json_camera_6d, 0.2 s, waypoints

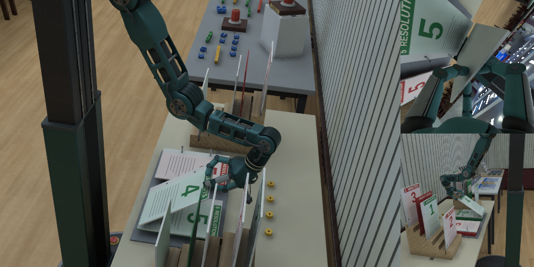R 20 148 1505, -87 32 37, -47 -76 -44, 21, tips 0 -4 147, 22 13 138, -23 13 138. Base. Camera 1900, 6 -82 -57
{"arm": {"position": [0.020, 0.148, 1.505], "rotation": [-0.144, 0.561, -0.815, -0.470, -0.763, -0.443], "gripper": 0.021, "thumb": [0.000, -0.004, 0.147], "index": [0.022, 0.013, 0.138], "middle": [-0.023, 0.013, 0.138]}, "base": [0.000, 0.000, 0.000]}

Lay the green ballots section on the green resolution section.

{"arm": {"position": [0.022, 0.154, 1.508], "rotation": [-0.162, 0.568, -0.807, -0.465, -0.766, -0.445], "gripper": 0.022, "thumb": [0.000, 0.014, 0.134], "index": [0.019, 0.011, 0.136], "middle": [-0.019, 0.011, 0.136]}, "base": [0.000, 0.000, 0.000]}
